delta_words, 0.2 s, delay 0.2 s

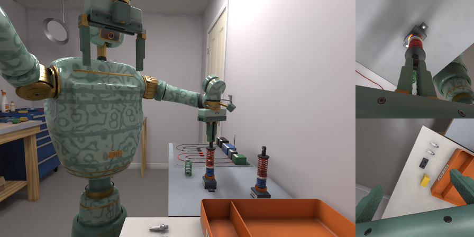R -140 -62 449, 0 100 0, 76 0 65, 110. L 140 180 778, 0 100 1, -86 0 -51, 8. Base. Camera 1242, 0 13 99, 100 -3 0

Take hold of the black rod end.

R right 1 down 1 near 1 tipaway 0 L right 3 up 1 near 2 cw 19 open 15 B500500500
